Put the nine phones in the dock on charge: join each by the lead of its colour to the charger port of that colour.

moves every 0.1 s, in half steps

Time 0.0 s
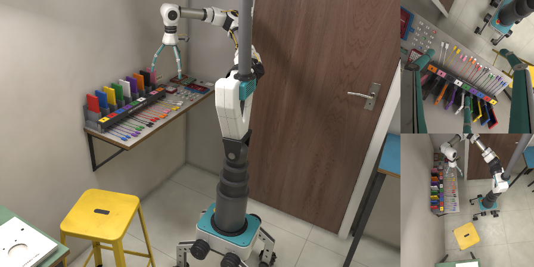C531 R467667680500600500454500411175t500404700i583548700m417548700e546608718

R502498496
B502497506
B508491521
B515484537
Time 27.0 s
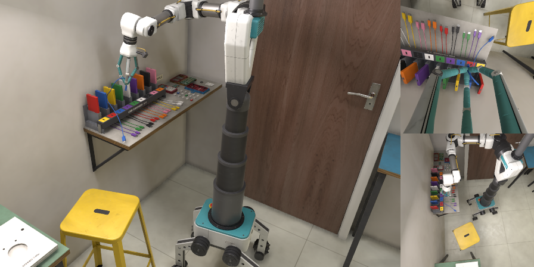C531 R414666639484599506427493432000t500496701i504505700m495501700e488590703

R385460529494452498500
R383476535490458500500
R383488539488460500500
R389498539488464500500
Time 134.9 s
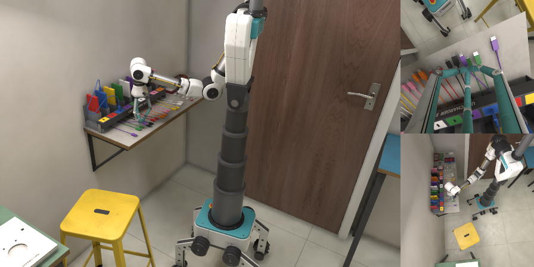C531 R432722645500600500401500487000t500496701i507505701m496504701e520671640

R548496599500472500500
R554500593502474500500
R560500583502478502500
R569506554504492506500
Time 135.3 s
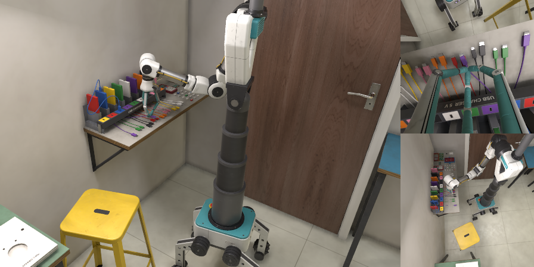C531 R439721660499600500404499473000t500496701i507505701m496504701e528674652

R576510520504510510500
R576514482506526514500
R571516456506534516500
R563518445508534520500
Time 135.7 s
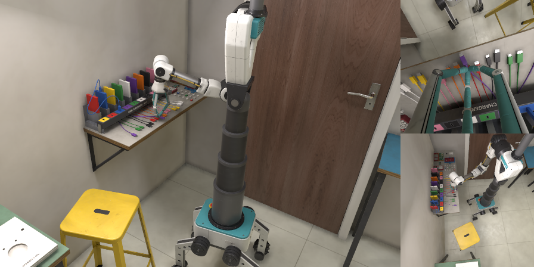C531 R451723663493600502403494479000t500496701i507505701m496504701e545678649

R555518449509532524500
R551520457513524528500
R547520463515518532500
R545524467519514536500
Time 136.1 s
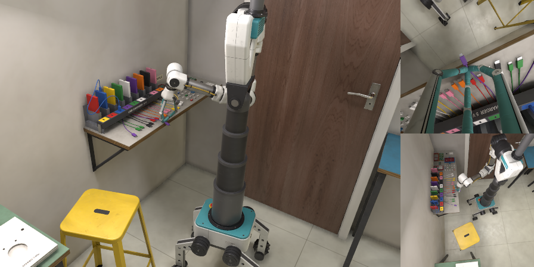C531 R459727656480597510402480495000t500496701i507505701m496504701e564680640

R543526469521512541500
R541530471523510543500
R535534475523508543500
R522532481521504539500
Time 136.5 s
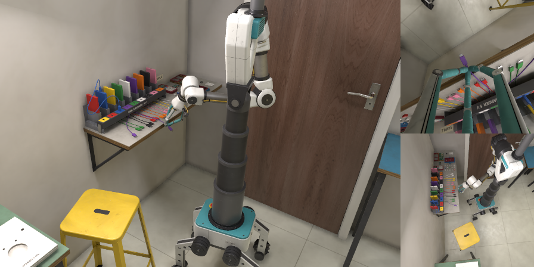C531 R465731652457587526410456498000t500496701i507505701m496504701e586676635

R510532488517502532500m509493496
R502522494511500522500
hold
Rm508494496
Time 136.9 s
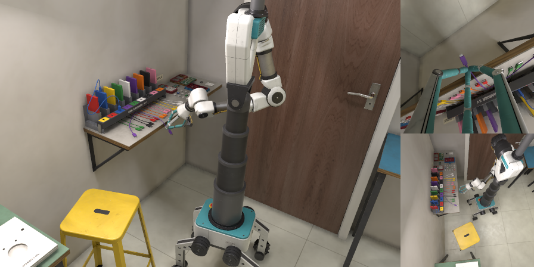C531 R466735651446578533417444495000t500496701i507505701m496504701e595673633

hold
hold
R498498498
hold
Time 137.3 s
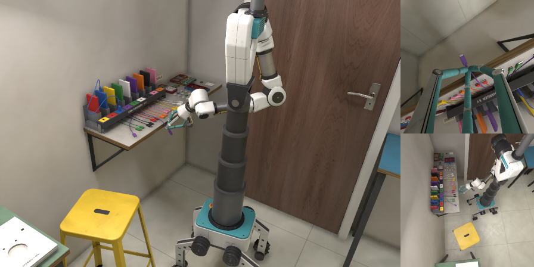C531 R466735651445577533418443494000t500496701i507505701m496504701e595673633

hold
R496498498
hold
hold
hold
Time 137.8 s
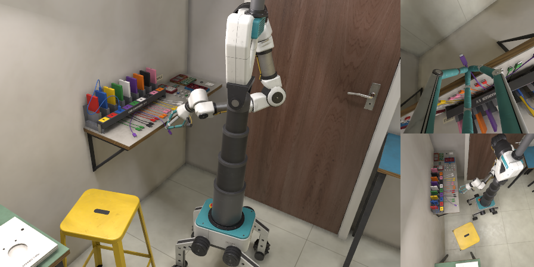C531 R466735651445577533418444494000t500496701i507505701m496504701e594673633

Ri491494496
Rt500503497i494496497m504496497
Rt500495498i501500498m497500498
Rt500490499i505503499m492504499
Rt500489500i506504499m491505500
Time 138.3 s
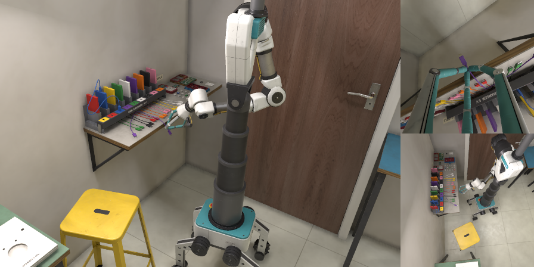C531 R466735651445577533418444494006t500491699i509505699m493504699e594673633

Ri505503500
Rt500498500
hold
hold
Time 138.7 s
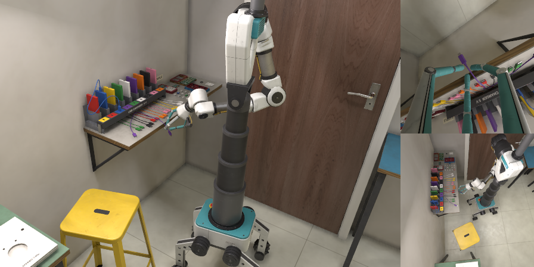C531 R465735651445577533418444494019t500484699i514508699m486508699e594673633

hold
hold
hold
R502500498
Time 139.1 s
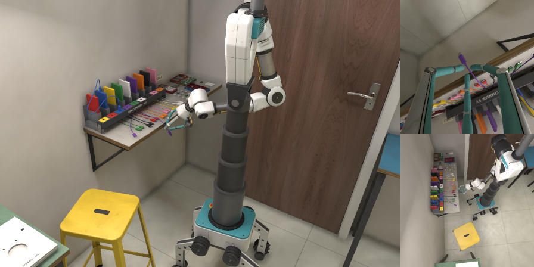C531 R465735651445577533418444494019t500484699i514508699m486508699e594673633

hold
hold
hold
R498500500492504492500t500502500i498499500m502499500
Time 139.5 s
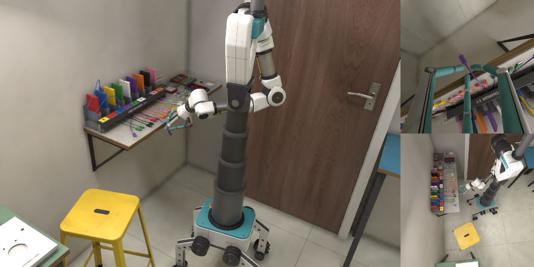C531 R466735651445577533418444494019t500484699i514508699m486508699e595673633

R496502500484510484500t500503499i496498499m504497499
R492502500473518471500t500507498i491495497m509494497
R488506498463524461500t500501500i500499500m501499500
R486504498457532455500t500503500i496498499m504498499
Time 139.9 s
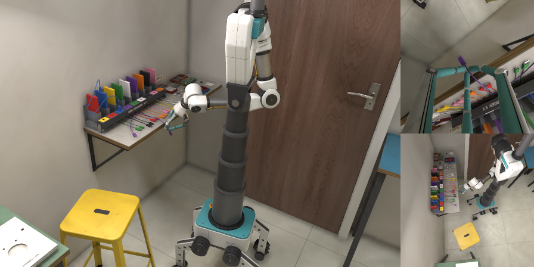C531 R466737651459587526411455509006t500490698i508505698m492504698e585676630

R484502498455540453500t500497501i504502502m496503502
R486498498459544455500t500498501
R488494500463544457500
R492494500471538465500
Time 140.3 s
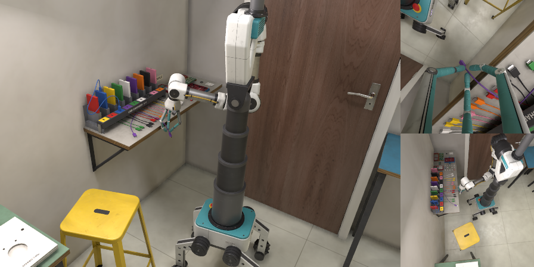C531 R465738651484598512408480535013t500487699i511506699m489506699e562678623

R494494500479528473500t500503500i497499500m502499500
R498496500486518484500t500505500i496498500m504497500
Rt500505500i495497500m504497500
Rt500505500i496497500m504497500
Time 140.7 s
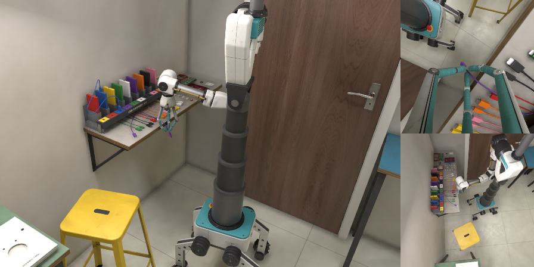C531 R465738650499600500414500551006t500491700i508505700m492504700e551678622

Rt500505500i496497500m505498500
R500498498t500506500i495497500m505498500
Rt500507500i495497500m506497500
Rt500508499i494496499m507496499
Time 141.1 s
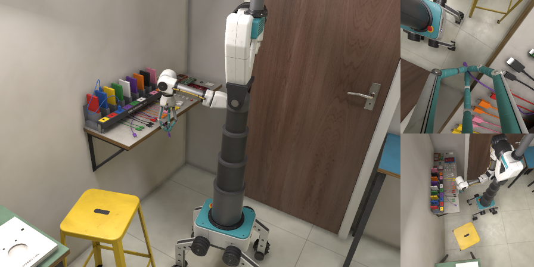C531 R465738650500600500414500551001t500494701i506504701m493504701e550678622

Ri493495498m508495498
Rt500508497i491495496m509494496
Rt500513495i486492494m515491493
Rt500514494i485491493m516490492
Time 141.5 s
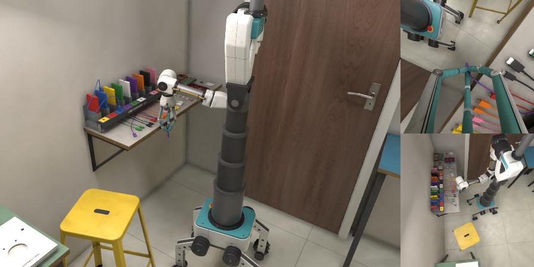C531 R465738650500600500414500551000t500495701i506504701m493505702e550678622

R502496498
R506488496
R510476494
R512470492
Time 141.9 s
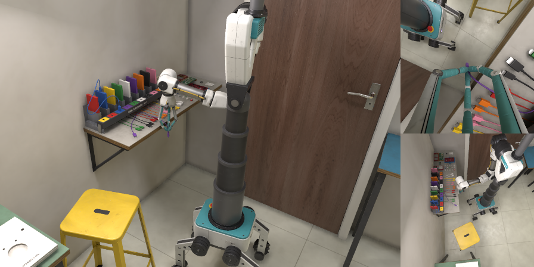C531 R466736650500600500414500551000t500496701i505504701m494505701e551678621

R512468490
R508478492
hold
R502494498
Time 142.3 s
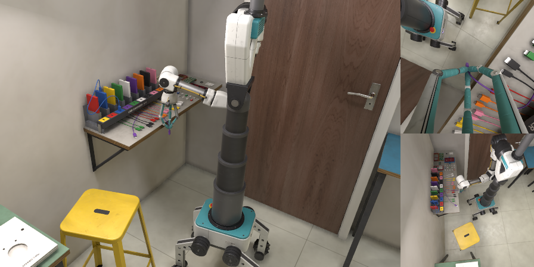C531 R467733649500600500414500551000t500496701i505504701m494505701e551677620

hold
hold
hold
hold
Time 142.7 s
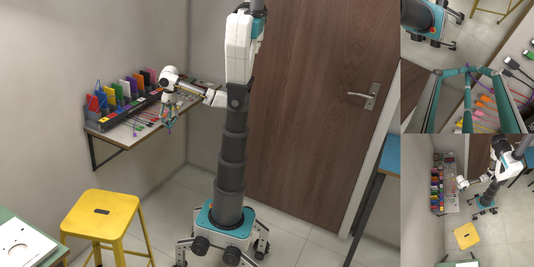C531 R467732649500600500414500551000t500496701i505504701m494505701e551677620

hold
hold
Rt500518492i479487489m522485489e507506528
Rt500525489i471482484m530481484e514512564
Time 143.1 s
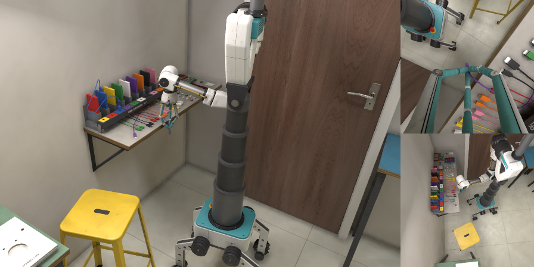C531 R467732649500600500414500551000t500496701i505504701m494505701e552678621

R500498498m531481483e522514597
Re521512615
Ri471482484e517506620
Re513498624
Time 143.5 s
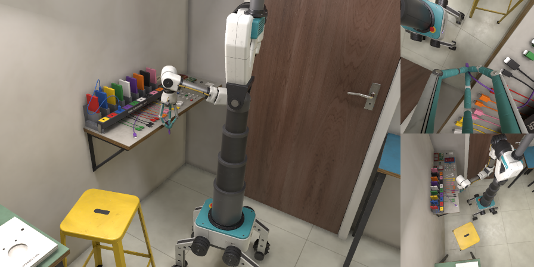C531 R467732649500600500414499551000t500496701i504503700m494505701e555680638

Re507492624
Re501484624
Re495478624
Re491470622
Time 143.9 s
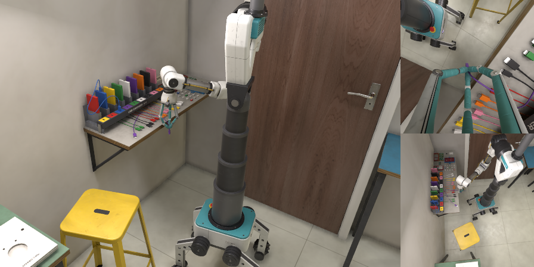C531 R467732649500600501414499551000t500496701i504503700m494505701e556678659

Re485464622
Re479458618
Re473452613
Re469446609
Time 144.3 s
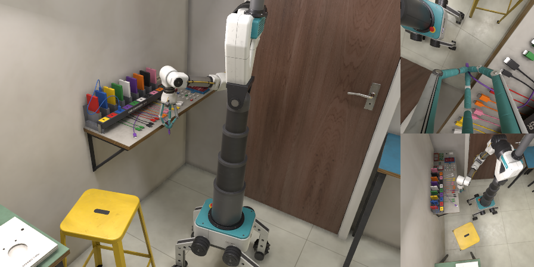C531 R467732649500600501414499551000t500496701i504503700m494505701e552671678

Re464440603
Re460434597
Re458432589
Re454428583
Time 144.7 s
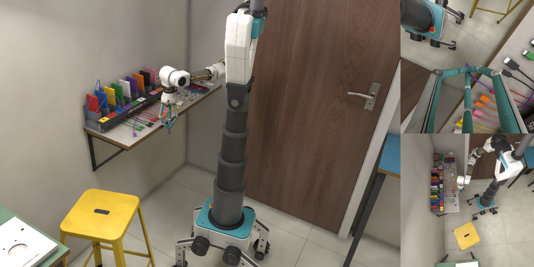C531 R467732649499600501414499551000t500496701i504503700m494505701e546661695

Re452426575
R504488498502498502500e461434563
R506468496506492508500t500525489e481452546
R510442492512486518500e501470532
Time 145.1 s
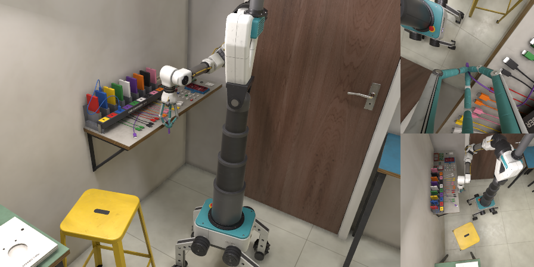C531 R467731649498600502413497550000t500496701i504504701m494505701e539650705

R510414492519478526500e507470532
R506394498521472531500e503464534
R494382510521466527500e495454540
R477380525518460516500e487444542
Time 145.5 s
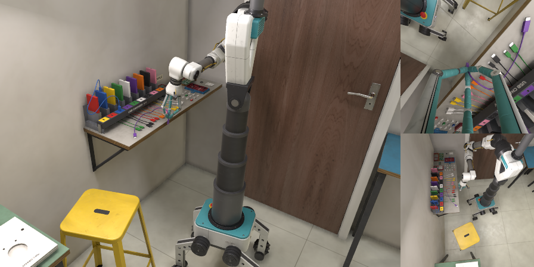C531 R467715650481598511409479535000t500496701i504504701m494505701e539645711

R463382539514456506500e477432545
R453388549510454496500e471422547
R445392555508454492500e471416547
R443394559508454490500
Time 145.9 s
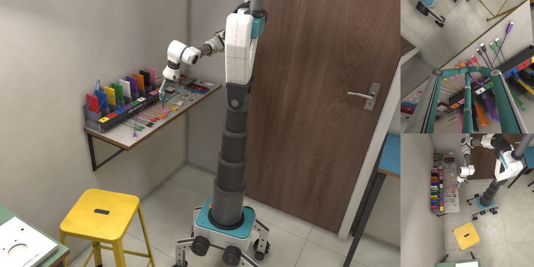C531 R459696658477597512403476509000t500496701i504504701m494505701e534633718

R441394561506454488500
R441394561506454488500
R439396561506454488500
R437400563506454488500
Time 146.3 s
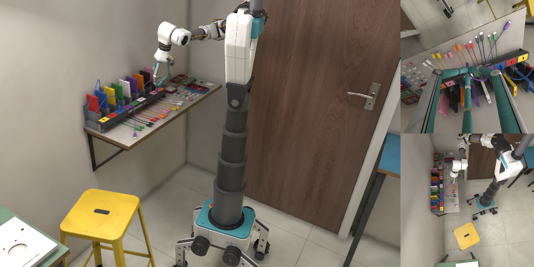C531 R450681667480597510403482485000t500496701i504504701m494505701e529620723

R430408566506454490500
R422420568504456492500
R412436572502458494500
R406454576498462498500
